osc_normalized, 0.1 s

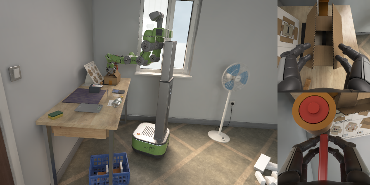R 730 -326 261, 83 32 -46, -27 95 16, 15, tips 19 -14 146, 18 17 147, -18 16 146, -18 -16 146. L 653 -54 184, 16 -56 -82, -96 -28 0, 73, tips 18 47 147, 18 -43 146, -18 -44 146, -18 42 146. Base. Camera -448 1866 657, 32 -89 -33, -93 -36 6

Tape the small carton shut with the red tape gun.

[-0.008, 0.030, -0.005, 0.098, 0.027, 0.000, 0.99, 0.000, 0.000, 0.000, 0.000, 0.000, 0.000, 0.000, 0.000, 0.000, 0.000, 0.000, 0.000, -0.001, 0.001, -0.040, 0.000, 0.000, 0.000, -0.02, 0.000, -0.021, 0.000, 0.000, 0.000, 0.000, 0.000, -0.033, 0.000, 0.000, 0.035, 0.000, 0.000, 0.000, 0.000]
